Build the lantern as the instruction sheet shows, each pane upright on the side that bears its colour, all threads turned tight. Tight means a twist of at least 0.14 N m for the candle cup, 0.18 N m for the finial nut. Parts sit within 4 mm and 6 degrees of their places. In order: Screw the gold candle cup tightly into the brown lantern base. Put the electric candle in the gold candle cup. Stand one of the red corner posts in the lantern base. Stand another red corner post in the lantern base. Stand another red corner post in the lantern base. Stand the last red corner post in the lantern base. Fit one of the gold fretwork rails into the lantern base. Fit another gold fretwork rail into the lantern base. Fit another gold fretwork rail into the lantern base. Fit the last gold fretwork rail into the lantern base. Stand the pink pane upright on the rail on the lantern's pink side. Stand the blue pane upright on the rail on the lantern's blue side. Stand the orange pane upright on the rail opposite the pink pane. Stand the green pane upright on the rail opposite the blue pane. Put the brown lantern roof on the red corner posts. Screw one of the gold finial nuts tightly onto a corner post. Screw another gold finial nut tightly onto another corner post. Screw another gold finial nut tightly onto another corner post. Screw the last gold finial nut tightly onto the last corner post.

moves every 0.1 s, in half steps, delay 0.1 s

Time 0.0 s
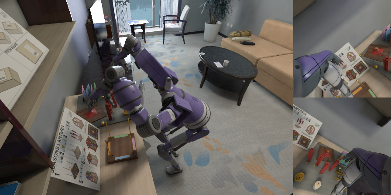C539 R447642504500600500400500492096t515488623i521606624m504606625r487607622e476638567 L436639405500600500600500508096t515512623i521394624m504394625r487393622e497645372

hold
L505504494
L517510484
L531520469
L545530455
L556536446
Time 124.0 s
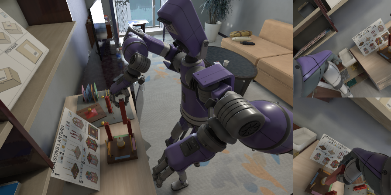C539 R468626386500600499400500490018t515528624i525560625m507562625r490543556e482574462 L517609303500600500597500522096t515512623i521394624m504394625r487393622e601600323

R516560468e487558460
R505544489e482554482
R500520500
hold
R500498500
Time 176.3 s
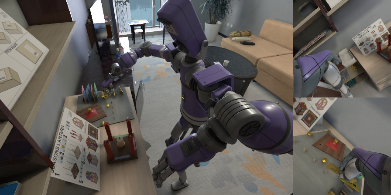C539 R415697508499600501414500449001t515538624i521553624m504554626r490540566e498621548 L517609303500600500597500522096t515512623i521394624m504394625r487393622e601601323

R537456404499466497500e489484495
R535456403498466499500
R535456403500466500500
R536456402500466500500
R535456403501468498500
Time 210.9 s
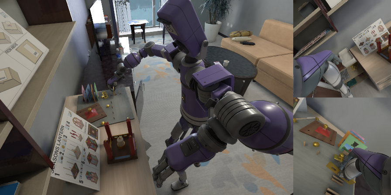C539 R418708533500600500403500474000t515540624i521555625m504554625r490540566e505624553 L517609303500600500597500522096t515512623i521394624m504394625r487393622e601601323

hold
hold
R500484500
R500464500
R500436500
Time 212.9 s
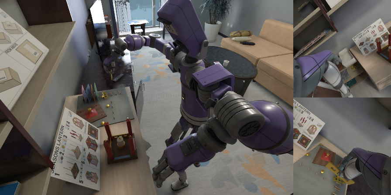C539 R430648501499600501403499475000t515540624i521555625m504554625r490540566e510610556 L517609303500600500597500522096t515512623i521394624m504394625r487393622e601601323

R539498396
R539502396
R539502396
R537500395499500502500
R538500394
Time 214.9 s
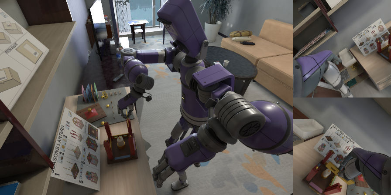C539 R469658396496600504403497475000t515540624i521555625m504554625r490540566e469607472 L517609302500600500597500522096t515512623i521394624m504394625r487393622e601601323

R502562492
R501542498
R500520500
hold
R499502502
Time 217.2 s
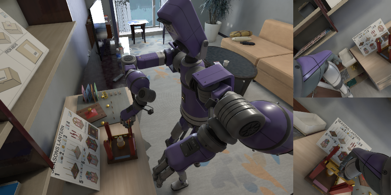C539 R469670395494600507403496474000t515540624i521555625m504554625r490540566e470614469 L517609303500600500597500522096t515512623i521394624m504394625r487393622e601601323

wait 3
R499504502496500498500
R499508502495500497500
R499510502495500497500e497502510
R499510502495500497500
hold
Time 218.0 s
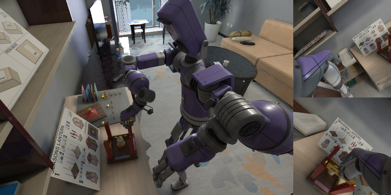C539 R469671395496600504403497474000t515540624i521555625m504554625r490540566e469614471 L517609303500600500597500522096t515512623i521394624m504394625r487393622e601601323

hold
R499502502
hold
hold
hold
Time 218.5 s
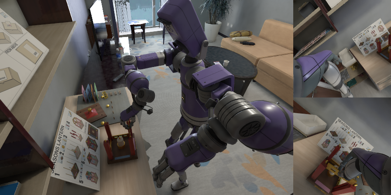C539 R469672395496600503403497475000t516540624i521555625m504554625r490540566e469615471 L517609302500600500597500522096t515512623i521394624m504394625r487393622e601601323

R501502503496500500500
R501506503492500498500
R498508504486500497500
R498508504482500495500
R499508502484500496500
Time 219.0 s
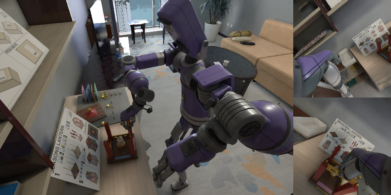C539 R469673395498600493403496475000t516540624i521555625m504554625r490540566e469617475 L517609303500600500597500522096t515512623i521394624m504394625r487393622e601601323

R499508502488500496500
hold
hold
hold
R502506501494500499500
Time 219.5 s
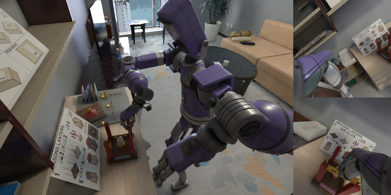C539 R469673395499599488403496475000t515540624i521555625m504554625r490540566e468619478 L517609303500600500597500522096t515512623i521394624m504394625r487393622e601601323

R501508503487500498500
R499510502479500496500
R498510504474500494500
R500508504478500495500e502518537
R501506503484500496500
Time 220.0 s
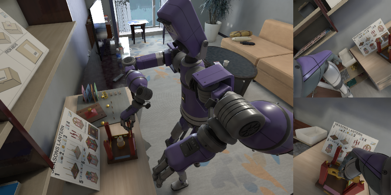C539 R469676395503596472403495476000t515540624i521555625m504554625r490540566e469624486 L517609303500600500597500522096t515512623i521394624m504394625r487393622e601601323

R500502500492500498500
hold
hold
hold
R500500500500494500500
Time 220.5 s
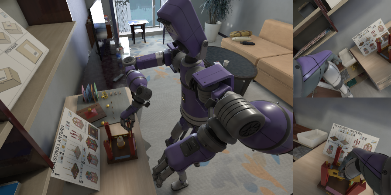C539 R469676395503595468403495476000t515541624i521554624m504555626r490540566e469625488 L517609303500600500597500522096t515512623i521394624m504394625r487393622e601601323

R500500500500488500500
R500500500500478500500
R500500500500470500500
R497502501497464501500
R497502501497462501500e502482532
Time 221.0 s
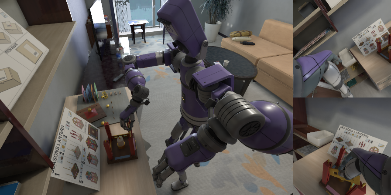C539 R469676395510595469411495456000t515543623i521553624m504554625r490540566e469624494 L517609303500600500597500522096t515512623i521394624m504394625r487393622e601601323

R497500501500462500500
R496498498500462500500
R498502499498462499500t499498500i500496499m501501500
R498500499498462499500t499497501m501502500
R498500499500462500500t498496501
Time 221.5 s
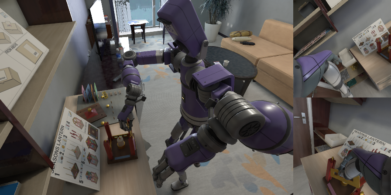C539 R469676395520594474431494428000t515540624i521552624m504555626r490540566e469618499 L517609303500600500597500522096t515512623i521394624m504394625r487393622e601601323

R498500499500462500500t499500500
R498500499500462500500t500502499
R498500499498462499500m499499500
R498500499498460499500
R498502499500462500500
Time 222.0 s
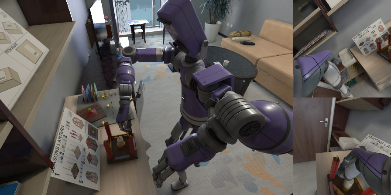C539 R469676395528594482460494409000t514540624i521550624m504555625r490540566e468611498 L517609303500600500597500522096t515512623i521394624m504394625r487393622e601601323

R498500499500462500500
R501500498498460499500
R501500498498460499500
R501502498500460500500
R501500498500460500500
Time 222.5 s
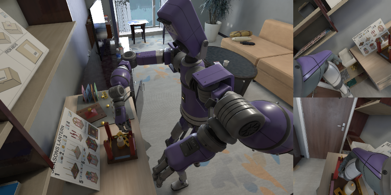C539 R469676395533594492494494400000t514540624i521550624m504555625r490540566e468620494 L517609303500600500597500522096t515512623i521394624m504394625r487393622e601601323

R501500498501460498500
R498502499500462500500
R499502497498462499500e501510458
R499502497500462500500
R501500498500462500500
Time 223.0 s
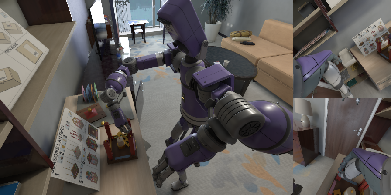C539 R469677395535594503529493404000t514540624i521550624m504555625r490540566e469625483 L517609303500600500597500522096t515512623i521394624m504394625r487393622e601601323

R501500498500462500500
R501502498501462498500
R499502497501462498500
R502500496500462500500
R502500496500462500500
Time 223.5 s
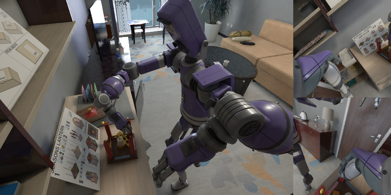C539 R469677395532593515560492420000t514540624i521550624m504555625r490540566e471626468 L517609303500600500597500522096t515512623i521394624m504394625r487393622e601601323

R501500498502462501500
R501500498502462501500
R501500498502462501500
R501502498500466500500
R501502498500470500500
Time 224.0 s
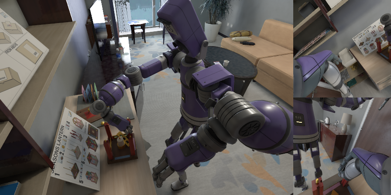C539 R469677394526593525582492444000t514540624i521550624m504555625r490540566e478625450 L517609303500600500597500522096t515512623i521394624m504394625r487393622e601601323

R503500499502474501500
R503498499502484501500e546492436
hold
hold
R499502502
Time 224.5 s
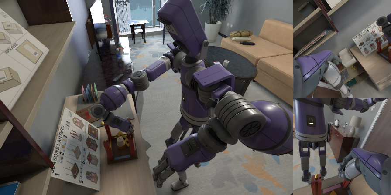C539 R469677394523593528589492455000t514540624i521550624m504555625r490540566e486624438 L517609302500600500597500522096t515512623i521394624m504394625r487393622e601600323

hold
hold
R498498499499506502500
R499492502499512502500e450496569
R499482506496522504500e440490593
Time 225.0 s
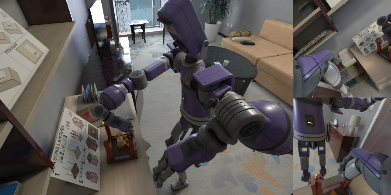C539 R469676394522594527587493451000t514540624i521550624m504555625r490540566e481624445 L517609302500600500597500522096t515512623i521394624m504394625r487393622e601601323

R500476509495530506500e447490601
R500470509494536508500e457488599
R501474507495538506500e465490592
R499476506494538508500e473488585
R498480508494538508500e479490581
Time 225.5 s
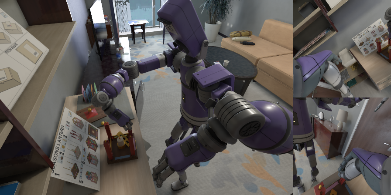C539 R469669396522596515566497425000t514540624i521550624m504555625r490540566e470621469 L517609303500600500597500522096t515512623i521394624m504394625r487393622e601601323

R500482509494538508500e486488576
R500490509494538508500e490488569
R500488509495538511500
R500490509497536510500
R500490509497538510500
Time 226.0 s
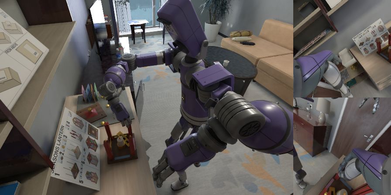C539 R469666398517598505540498408000t514540624i521550624m504555625r490540566e468616487 L517609303500600500597500522096t515512623i521394624m504394625r487393622e601601323

R500490509497538510500
R501490507499538511500
R499488506499538511500
R499488506499538511500e505452525
R501490507501538512500
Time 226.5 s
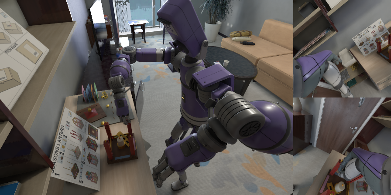C539 R468664400508600499507499400000t514540624i521550624m504555625r490540566e468607497 L517609303500600500597500522096t515512623i521394624m504394625r487393622e601601323

R501490507502538510500
R501492507503538508500
R502494505504538506500
R504498504503538504500
R507502504501540503500
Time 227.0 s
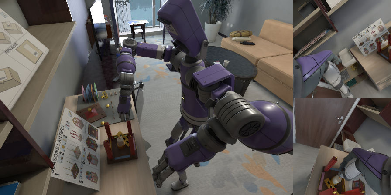C539 R468662401500600500473500404000t514540624i521550624m504555625r490540566e470598498 L517609303500600500597500522096t515512623i521394624m504394625r487393622e601600323

R507504504500540500500
R507504504500540500500
R509504504500540500500
R509504504500538500500e498496481
R507504504500538500500e498494477
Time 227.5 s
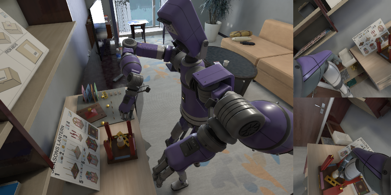C539 R470663402500600500441500419000t514540624i521550624m504555625r490540566e469598495 L517609303500600500597500522096t515512623i521394624m504394625r487393622e601600323

R506504505500540500500
R507504504500540500500
R507504504500538500500
R507502504500534500500
R505502503500526500500
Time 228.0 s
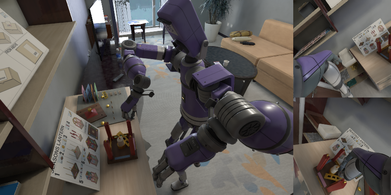C539 R472664403500600500417500444000t514540624i521550624m504555625r490540566e469598488 L517609303500600500597500522096t515512623i521394624m504394625r487393622e601601323

R504502502500516500500
R502502501500508500500
hold
hold
R498498504501496503500t501495501i502508502m502504500
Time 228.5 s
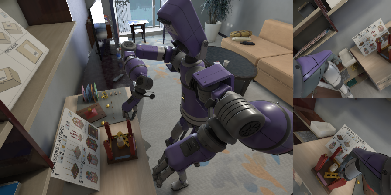C539 R473664404500600499413500451000t514540624i521550624m504555625r490540566e469598486 L517609303500600500597500522096t515512623i521394624m504394625r487393622e601601323

R495496506499490506500t501491501i503513502m503509500
R490496511496484513500m502508500e502492528
R487496513492478516500m501505500e501496538
R485498517490474520500i500502500e502504550
R484500519487472521500
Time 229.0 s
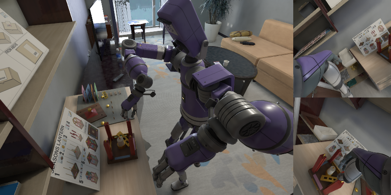C539 R470663406489599494422487438017t515531625i524563625m506563625r490540566e469598494 L517609303500600500597500522096t515512623i521394624m504394625r487393622e601601323

R484498519486472520500
R483502521487472518500
R481502520484474519500
R481500520484474519500
R481502520482472518500
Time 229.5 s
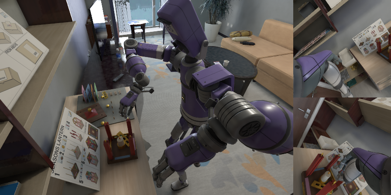C539 R464663411475594476444466424017t515531625i524563625m506563625r490540566e472605512 L517609303500600500597500522096t515512623i521394624m504394625r487393622e601601323

R481502520481472515500
R480504521479472514500e530532569
R480502521479474514500e533536564
R478502521478474513500
R478506521476472512500
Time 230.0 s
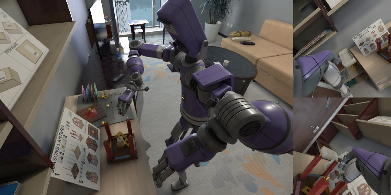C539 R459663415471584453470446422017t515531625i524563625m506563625r490540566e480615529 L517609303500600500597500522096t515512623i521394624m504394625r487393622e601600323

R478510521477472511500
R478516521478472509500
R479526519479474507500
R481534520478476504500
R479552519478476504500
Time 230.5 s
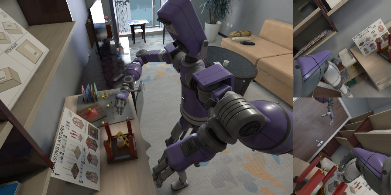C539 R454668419480570432492429429017t515531625i524563625m506563625r490540566e492639537 L517609303500600500597500522096t515512623i521394624m504394625r487393622e601601323

R479576519476476504500
R484594514481482502500
R492602507488490501500
R497602501
R501600498
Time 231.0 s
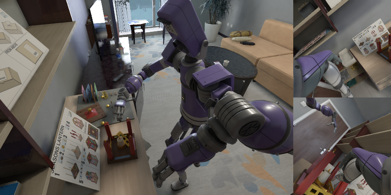C539 R451691422489560421503421439017t515531625i524563625m506563625r490540566e501662526 L517609303500600500597500522096t515512623i521394624m504394625r487393622e601600323

R500576500500500500500
R500550500
R500526500
hold
R500502500
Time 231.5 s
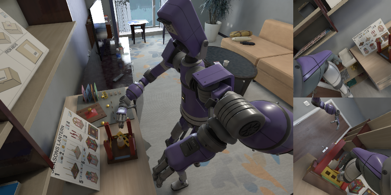C539 R451703423489560421503420439017t515531625i524563625m506563625r490540566e502667521 L517609303500600500597500522096t515512623i521394624m504394625r487393622e601600323

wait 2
R500502491
R498506481
R496508476
R496508476
R497508474
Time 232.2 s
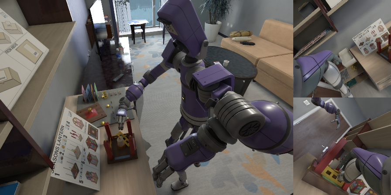C539 R450705419489560421503420439017t515531625i524563625m506563625r490540566e501668517 L517609303500600500597500522096t515512623i521394624m504394625r487393622e601600323

R496510476
R497508479
R497506483
R499504488
hold
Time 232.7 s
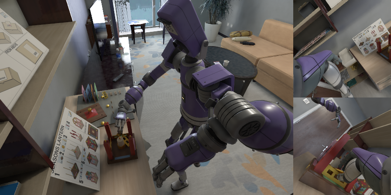C539 R450707413489560421503420439017t515531625i524563625m506563625r490540566e500669512 L517609303500600500597500522096t515512623i521394624m504394625r487393622e601600323

hold
hold
Rt501506500i498497500m499497500
hold
Rt501507499m499497500
Rt501506499i499496499m499497500
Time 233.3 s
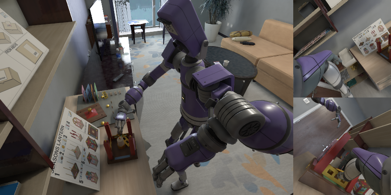C539 R450707413489560421503421439009t516536625i522561625m505560625r490540566e500669512 L517609303500600500597500522096t515512623i521394624m504394625r487393622e601600323

Rt500505499i499496499m499497500
Ri500496499m499497500
Ri500496499m499497500
Rt500503499i500497500m500497500
Rt500505499i500497500m500497500
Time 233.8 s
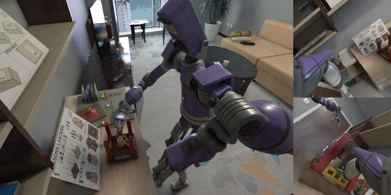C539 R450707413489560421503421439002t516539624i521557625m504557626r490540566e500669512 L517609303500600500597500522096t515512623i521394624m504394625r487393622e601600323

Rt500507498m500497500
Rt500508498i499495499m500496500
Rt499509497i499494498m500495499
R500498500m501494497
R499492502
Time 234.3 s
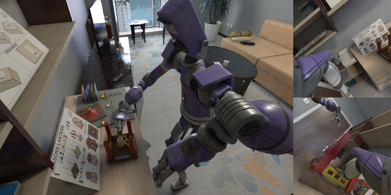C539 R450706413489560421503420439001t515540624i521556625m504556627r490540566e500669512 L517609303500600500597500522096t515512623i521394624m504394625r487393622e601600323

R496484503
R496478504
R496476504
R492472507
R488470510
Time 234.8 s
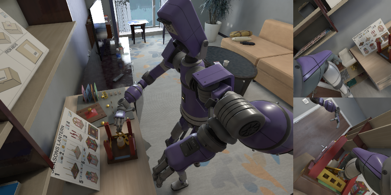C539 R449701414489560421503421439000t515541624i521556625m504555626r490540566e499667515 L517609303500600500597500522096t515512623i521394624m504394625r487393622e601600323

R487468512
R487472512
R487470512
R487470512
R490474511
